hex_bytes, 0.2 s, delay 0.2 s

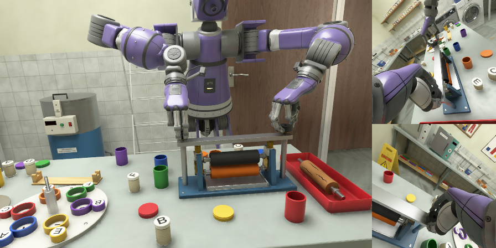R -20 214 657, 1 100 0, -4 0 -100, 26, tips 15 27 124, 24 67 125, 6 68 125, -10 43 56. L 272 214 673, 1 100 -1, 92 0 39, 25, tips 16 -26 124, 23 -66 125, 6 -67 125, -10 -43 55. Base. Camera 1190, -1 28 96, 100 5 0

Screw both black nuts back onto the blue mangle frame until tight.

7F67F98027FE7FDCFCE318008008008008008008008008008008008008068018028107E5CEFE48800800800800800800800800800800800800800800800
